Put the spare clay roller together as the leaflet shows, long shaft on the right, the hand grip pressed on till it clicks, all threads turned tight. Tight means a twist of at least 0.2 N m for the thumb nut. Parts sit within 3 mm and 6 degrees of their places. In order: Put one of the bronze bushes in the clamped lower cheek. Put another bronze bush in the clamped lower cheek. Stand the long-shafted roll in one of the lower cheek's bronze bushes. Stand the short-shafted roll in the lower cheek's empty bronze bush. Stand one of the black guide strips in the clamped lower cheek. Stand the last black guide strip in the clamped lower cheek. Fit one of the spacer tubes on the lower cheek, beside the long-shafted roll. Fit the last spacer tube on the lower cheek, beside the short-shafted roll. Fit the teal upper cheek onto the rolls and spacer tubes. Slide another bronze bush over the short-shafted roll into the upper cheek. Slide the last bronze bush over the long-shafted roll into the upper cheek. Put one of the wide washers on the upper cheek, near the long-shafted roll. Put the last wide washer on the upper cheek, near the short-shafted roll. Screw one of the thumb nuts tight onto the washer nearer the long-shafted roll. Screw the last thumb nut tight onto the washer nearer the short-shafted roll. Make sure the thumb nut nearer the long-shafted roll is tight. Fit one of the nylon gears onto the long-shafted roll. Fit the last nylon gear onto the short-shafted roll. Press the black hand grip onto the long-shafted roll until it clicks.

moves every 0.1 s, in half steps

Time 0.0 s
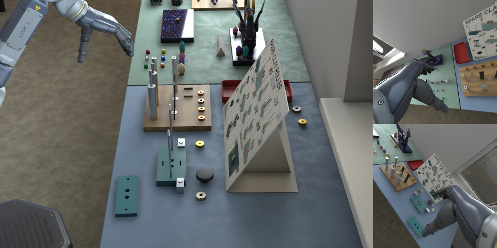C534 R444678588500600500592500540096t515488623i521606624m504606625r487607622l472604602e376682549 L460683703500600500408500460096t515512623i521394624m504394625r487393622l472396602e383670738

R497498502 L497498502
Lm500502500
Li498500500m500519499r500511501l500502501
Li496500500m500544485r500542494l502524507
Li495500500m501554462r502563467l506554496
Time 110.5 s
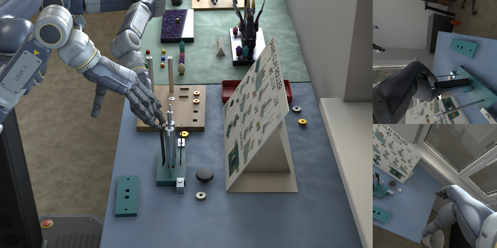C534 R462678522500600500600500499096t515488623i521606624m504606625r487607622l472604602e384683513 L475735595563575481525504597007t515470624i516439626m507456570r490459562l479460556e466692706

Li500504499
Lt500497499i500503499
Lm500500501l500500501
Lr500500501
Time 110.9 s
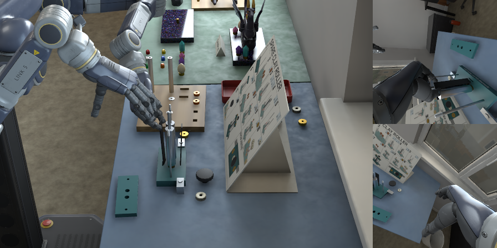C534 R462678522500600500600500499096t515488623i521606624m504606625r487607622l472604602e384683513 L475735595563575481525504597008t515470624i515438626m507456570r490459562l479460557e466692706

Lt501495499i501504499
Lt501492498i501507498m500500499r500500499l501500499
Lt501491498i501508498m500500497r500500497l500500498
L498502501
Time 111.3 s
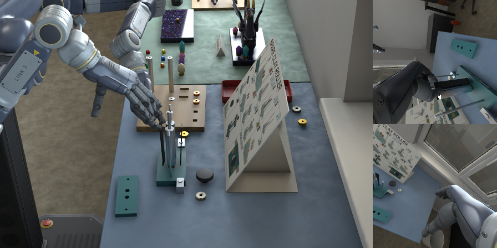C534 R462678522500600500600500499096t515488623i521606624m504606625r487607622l472604602e384683513 L475735595563575481525504597007t516469624i515439626m507456569r490459561l479460556e466692706

L498506501m500500497r500500497l500500498
L498506501t500493499m500500497r500499498l501499498
L498506501t500495499i501506498
L498506501t501496499i501505498m499500500
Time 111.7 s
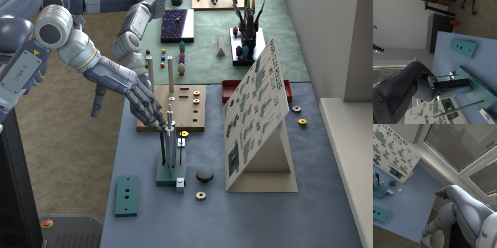C534 R462678522500600500600500499096t515488623i521606624m504606625r487607622l472604602e384683513 L475736595563575481525504597007t515469624i515439626m507456566r491459559l479459554e466693706

L498506501m500500502r499500501l500501501
Lt502497499i501504499m500500503r499500502l500501502
L499502503t502492498i501507498
Lt501489497i501510497m500500499r500499499l500500499
Lt502489497m500500497r500499497l500499498
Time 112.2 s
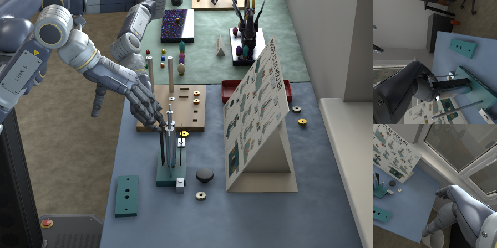C534 R462678522500600500600500499096t515488623i521606624m504606625r487607622l472604602e384683513 L475736595563575481525504597007t515469624i515439625m507456568r490459560l478460555e466694706

Li502511497
Lm500500497r500499497l500499498
Ll500499498
L499498503
L499496503m500499498
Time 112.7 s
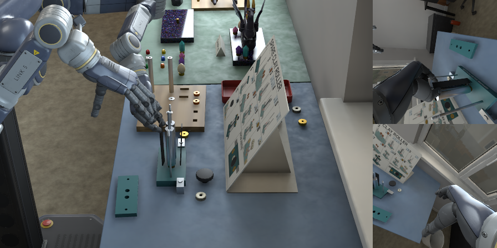C534 R462678522500600500600500499096t515488623i521606624m504606625r487607622l472604602e384683513 L475736595563575481525504597006t515469624i516439626m507456564r490457556l478458552e466694706

L499494503
L498492501
hold
hold
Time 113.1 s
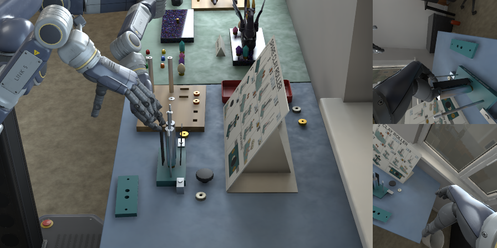C534 R462678522500600500600500499096t515488623i521606624m504606625r487607622l472604602e384683513 L475735595563575481525504597007t516469624i516439626m507455563r490457556l478458551e466693706

hold
hold
hold
hold
hold
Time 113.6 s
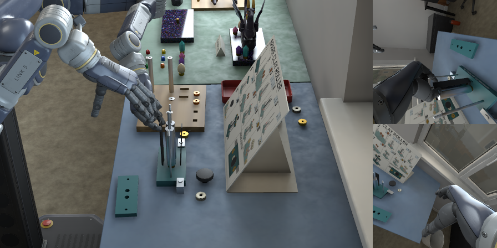C534 R462678522500600500600500499096t515488623i521606624m504606625r487607622l472604602e384683513 L475735595563575481525504597007t516469624i516439626m507455562r490457556l478458551e466693706

L498498504500498500500
L498500504500496500500
L499500503499496498500
L499500503499496498500
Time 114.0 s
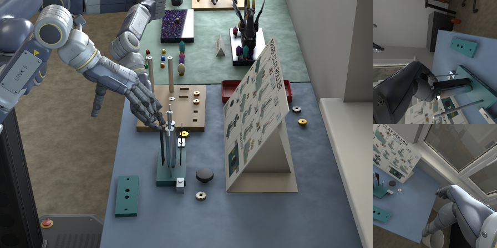C534 R462678522500600500600500499096t515488623i521606624m504606625r487607622l472604602e384683513 L475736595564575482523504597007t516469624i516439626m507455562r490457556l478458551e466694705

hold
hold
hold
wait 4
L498500501
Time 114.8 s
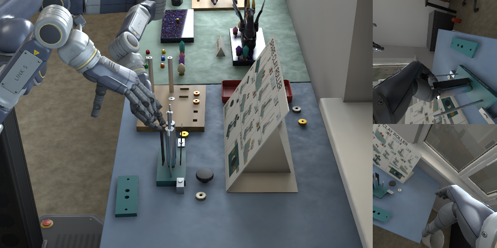C534 R462678522500600500600500499096t515488623i521606624m504606625r487607622l472604602e384683513 L475736595564575483522504597007t516469624i516439626m507455562r490457556l478458551e466694705

L498504501
L497506502500502500500
L497504502
L498506501
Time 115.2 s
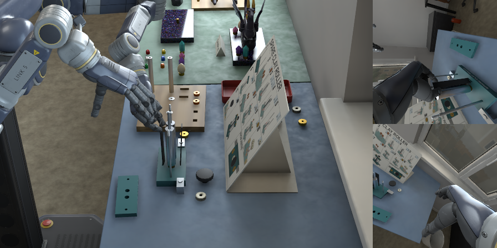C534 R462678522500600500600500499096t515488623i521606624m504606625r487607622l472604602e384683513 L475736595564574482523504597007t516469624i516439626m507455562r490457556l478458551e466695705

L499508503
hold
L498498501500500500500
hold
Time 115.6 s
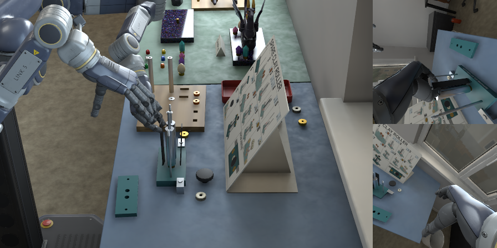C534 R462678522500600500600500499096t515488623i521606624m504606625r487607622l472604602e384683513 L475737595564574482523504597007t515469624i516439626m507455562r490457556l478458551e466695705

hold
hold
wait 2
L498498501
L498494501
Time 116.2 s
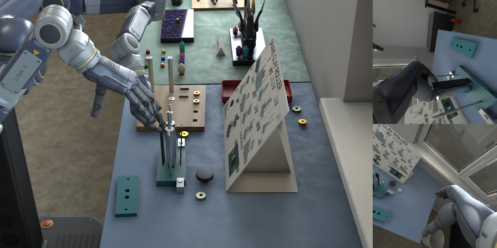C534 R462678522500600500600500499096t515488623i521606624m504606625r487607622l472604602e384683513 L475736595564574482523504597007t515469624i516439626m507455562r490457556l478458551e466695705

L499492503
L499492503
hold
hold
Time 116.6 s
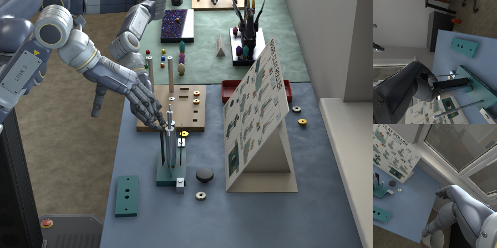C534 R462678522500600500600500499096t515488623i521606624m504606625r487607622l472604602e384683513 L475735595564574482523504597007t516469624i516439626m507455562r490457556l478458551e466694705

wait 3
L497498502
hold
hold
L498498501
hold
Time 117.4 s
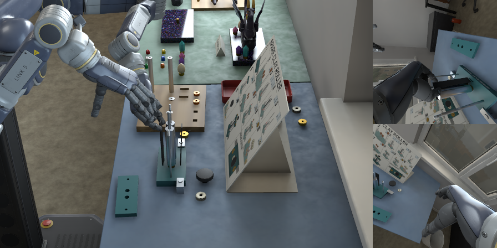C534 R462678522500600500600500499096t515488623i521606624m504606625r487607622l472604602e384683513 L475735595564574482523504597007t516469624i516439626m507455562r490457556l478458551e466694705

hold
L498500504
L498502504501500497500
hold
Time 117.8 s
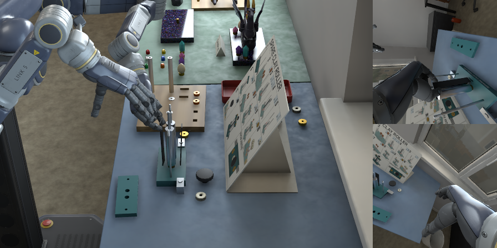C534 R462678522500600500600500499096t515488623i521606624m504606625r487607622l472604602e384683513 L475735595565574482523503597007t516469624i516439626m507455562r490457556l478458551e466694705

L497500502
hold
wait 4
L497500502
L497504502
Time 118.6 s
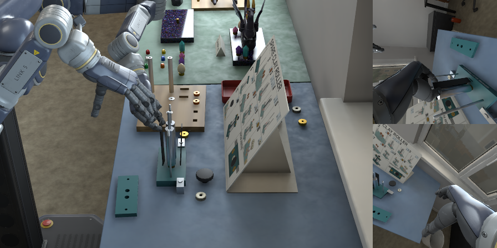C534 R462678522500600500600500499096t515488623i521606624m504606625r487607622l472604602e384683513 L475736595565574482523503597007t516469624i516439626m507455562r490457556l478458551e466695705

L499506503
L499504503
L499504503
L497506502
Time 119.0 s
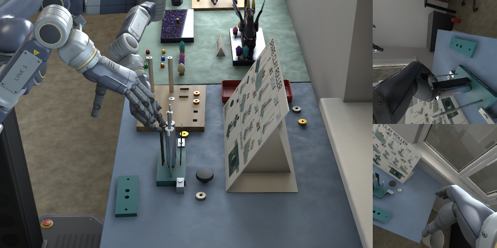C534 R462678522500600500600500499096t515488623i521606624m504606625r487607622l472604602e384683513 L475737595565574482523504597007t515469624i516439626m507455562r490457556l478458551e466695705

L499506503
L499506503
L498498501500500500500
hold
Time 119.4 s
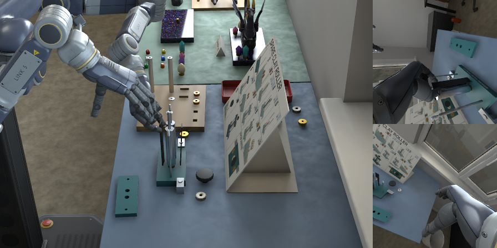C534 R462678522500600500600500499096t515488623i521606624m504606625r487607622l472604602e384683513 L475737595565574482523504597007t515469624i516439626m507455562r490457556l478458551e466696705

hold
hold
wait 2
L499498503
L499496503
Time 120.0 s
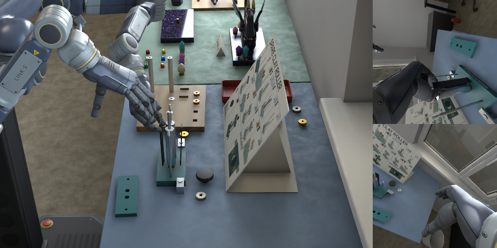C534 R462678522500600500600500499096t515488623i521606624m504606625r487607622l472604602e384683513 L475736595565574482523504597007t515469624i516439626m507455562r490457556l478458551e466695705

L499492503
L498492501
L497494502
hold
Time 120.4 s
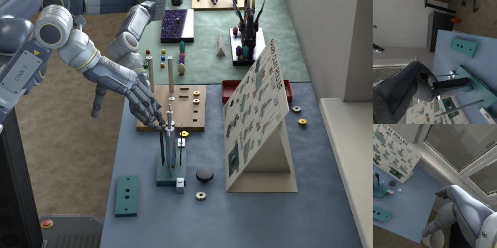C534 R462678522500600500600500499096t515488623i521606624m504606625r487607622l472604602e384683513 L475735595565574482523504597007t516469624i516439626m507455562r490457556l478458551e466695705

hold
hold
hold
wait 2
L498498501500496500500
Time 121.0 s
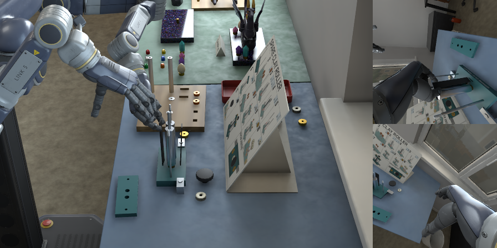C534 R462678522500600500600500499096t515488623i521606624m504606625r487607622l472604602e384683513 L475735595565574482523504597007t516469624i516439626m507455562r490457556l478458551e466695705

L497498499500490500500
L499500498503482501500
L499500498504476502500
L496500498501480502500
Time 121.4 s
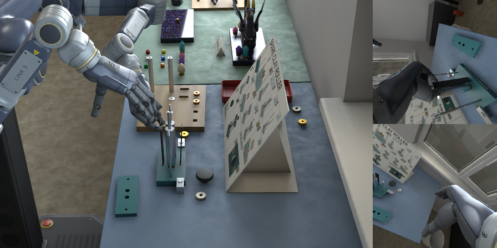C534 R462678522500600500600500499096t515488623i521606624m504606625r487607622l472604602e384683513 L475736595566575491511502599007t516469624i516439626m507455562r490457556l478458551e466696700

L497500499501486502500
hold
hold
hold
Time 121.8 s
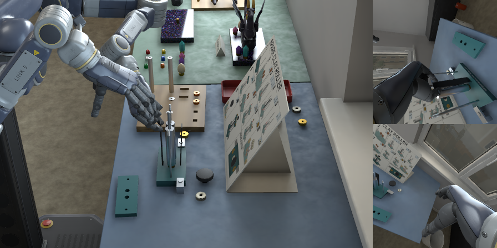C534 R462678522500600500600500499096t515488623i521606624m504606625r487607622l472604602e384683513 L475736594566575496504502600007t516469624i516439626m507455562r490457556l478458551e466697697

hold
hold
hold
hold
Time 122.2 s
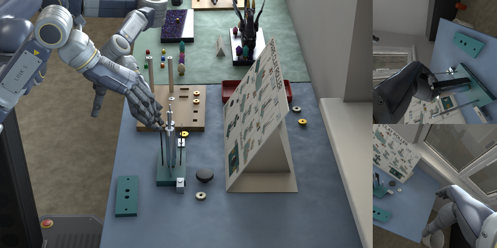C534 R462678522500600500600500499096t515488623i521606624m504606625r487607622l472604602e384683513 L475736594566575496505502600007t516469624i516439626m507455562r490457556l478458551e466697697

L497498502499504498500
L498498504500510500500
L499500506500516500500
L500498504500520500500
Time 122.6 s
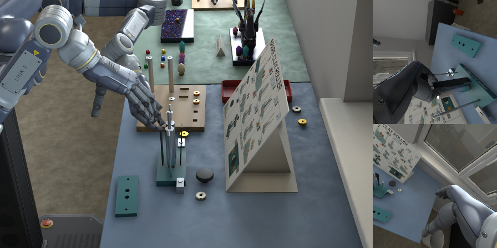C534 R462678522500600500600500499096t515488623i521606624m504606625r487607622l472604602e384683513 L475736595565575490513502599007t516469624i516439626m507455562r490457556l478458551e466697700

L499498506500518500500e499486522
L499498506500512500500
hold
L498500501
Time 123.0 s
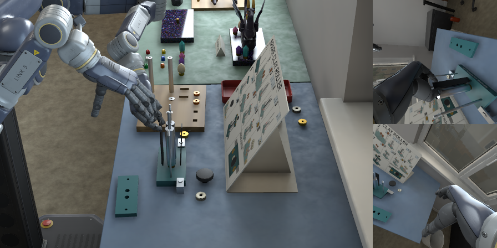C534 R462678522500600500600500499096t515488623i521606624m504606625r487607622l472604602e384683513 L475736595564575485521501598007t516469624i516439626m507455562r490457556l478458551e466694704

hold
hold
hold
hold
hold
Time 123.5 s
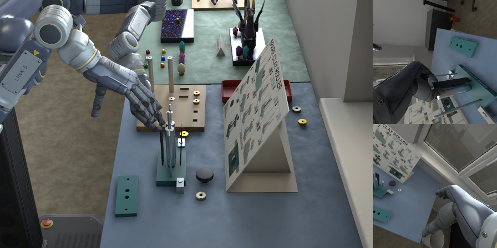C534 R462678522500600500600500499096t515488623i521606624m504606625r487607622l472604602e384683513 L475736595564575485521501598007t516469624i516439626m507455562r490457556l478458551e466695704

L500498500499502498500
L502500499499504498500
L503502501500504500500
L501502502
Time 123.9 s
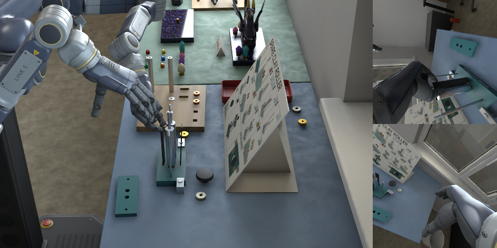C534 R462678522500600500600500499096t515488623i521606624m504606625r487607622l472604602e384683513 L476736594564575484523502597007t516469624i516439626m507455562r490457556l478458551e466695704

L498504501500502500500
L498504501
L498504501
L498506501
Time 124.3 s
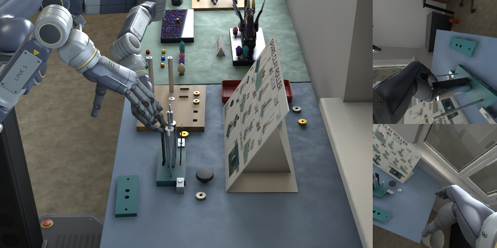C534 R462678522500600500600500499096t515488623i521606624m504606625r487607622l472604602e384683513 L476737594564575483524502597007t515469624i516439626m507455562r490457556l478458551e466695704

L497506502
hold
hold
L498498501500500500500
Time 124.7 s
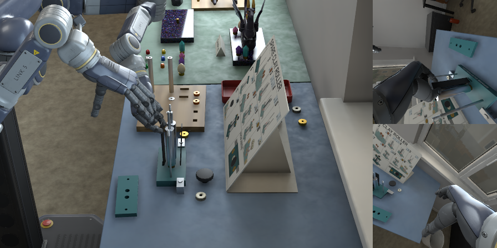C534 R462678522500600500600500499096t515488623i521606624m504606625r487607622l472604602e384683513 L476737594564575483524502597007t515469624i516439626m507455562r490457556l478458551e466695704

hold
hold
hold
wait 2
L499498503
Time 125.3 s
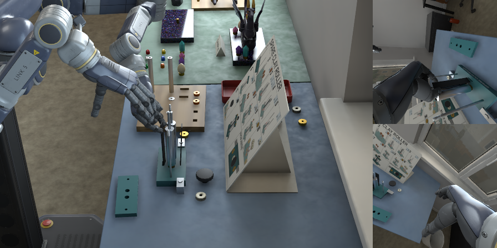C534 R462678522500600500600500499096t515488623i521606624m504606625r487607622l472604602e384683513 L476737594564575483524502597007t515469624i516439626m507455562r490457556l478458551e466695704

L499496503
L498492501
L498492501
hold
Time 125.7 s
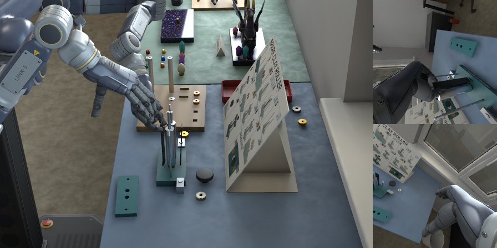C534 R462678522500600500600500499096t515488623i521606624m504606625r487607622l472604602e384683513 L476736594564575483524502597007t516469624i516439626m507455562r490457556l478458551e466694704

hold
hold
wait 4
L497498502500496500500
L497498502500490500500
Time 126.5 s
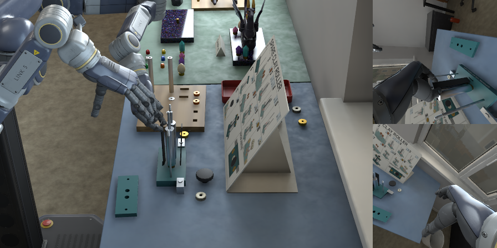C534 R462678522500600500600500499096t515488623i521606624m504606625r487607622l472604602e384683513 L476735594565575484522502598007t516469624i516439626m507455562r490457556l478458551e466694704

L494500501500482500500
L491500501500476500500
L494498501500478500500
L494498501500486500500
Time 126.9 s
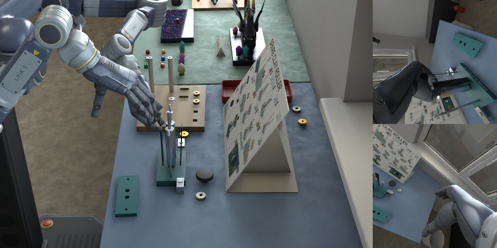C534 R462678522500600500600500499096t515488623i521606624m504606625r487607622l472604602e384683513 L475735594566575495506502600007t516469624i516439626m507455562r490457556l478458551e466697698

L497500502500494500500
hold
hold
hold
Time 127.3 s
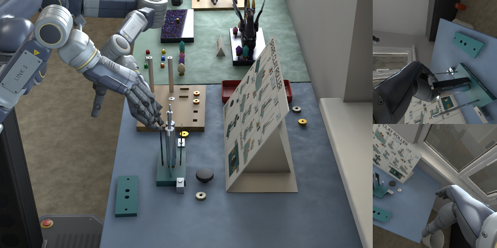C534 R462678522500600500600500499096t515488623i521606624m504606625r487607622l472604602e384683513 L475736594566575495505502600007t516469624i516439626m507455562r490457556l478458551e466698697

hold
hold
hold
hold
L498502504
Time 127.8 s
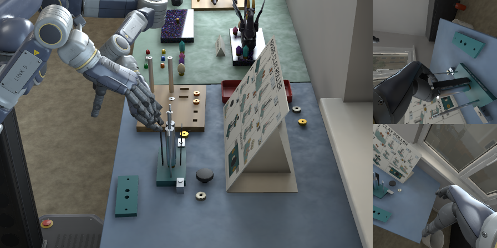C534 R462678522500600500600500499096t515488623i521606624m504606625r487607622l472604602e384683513 L475736594566575495505502600007t516469624i516439626m507455562r490457556l478458551e466698697

L498506504
L498506501
L498506501
hold
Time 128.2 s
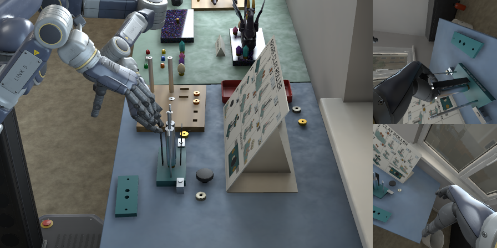C534 R462678522500600500600500499096t515488623i521606624m504606625r487607622l472604602e384683513 L475737595566575495505501600007t516469624i516439626m507455562r490457556l478458551e466699698

L499502503
hold
hold
hold
L497502502
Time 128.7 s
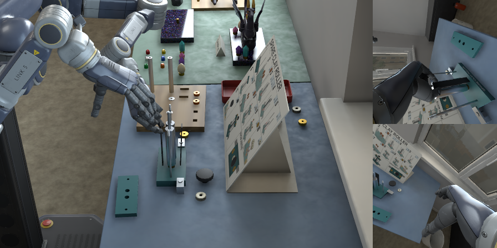C534 R462678522500600500600500499096t515488623i521606624m504606625r487607622l472604602e384683513 L475738595566575495505502600007t516469624i516439626m507455562r490457556l478458551e466699698

L496506500
L497508499
L498508501
hold
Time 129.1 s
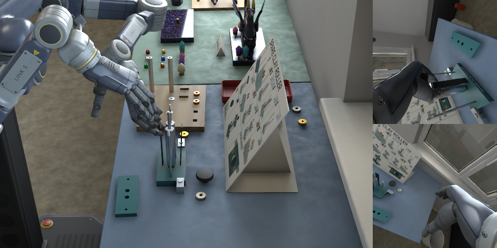C534 R462678522500600500600500499096t515488623i521606624m504606625r487607622l472604602e384683513 L475739594566575495505502600007t516469624i516439626m507455562r490457556l478458551e466700698

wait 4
Lt502492498i501510497
Lt501495499i500507498
Lt500498500i500502500
Lt500501500i500499500
Lt500502500i500498500
Lt500503500i500497500
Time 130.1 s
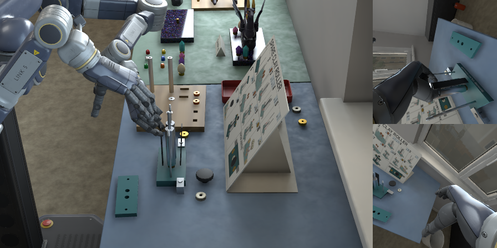C534 R462678522500600500600500499096t515488623i521606624m504606625r487607622l472604602e384683513 L475740594566575495505501600010t515471624i515437626m507455562r490457556l478458551e466700698

Lt500504500i500496500
Lt500503500i500495500m500501505r500501502l501502503
Lt500501500m500501506r500502506l500501503
Lm499500507r500501505l500501504
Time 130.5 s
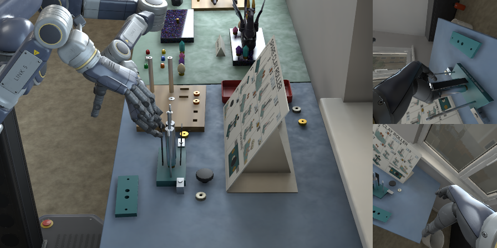C534 R462678522500600500600500499096t515488623i521606624m504606625r487607622l472604602e384683513 L475740594566575495505502600015t515474624i515432626m507456567r490459560l478459554e466700698

Lm499500506
Lm500500505r500500502
Lr500500502l500500502
Lm500500502r500500502
Lr500500502
Lr500500502l501500501
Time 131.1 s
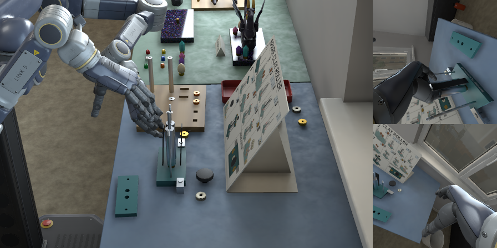C534 R462678522500600500600500499096t515488623i521606624m504606625r487607622l472604602e384683513 L475740594566575495505502600015t515474624i515431626m506457574r490459565l478460558e466700698

hold
L501496502r500501501
L504492502r500501501l500501501
L506492501
L504492502
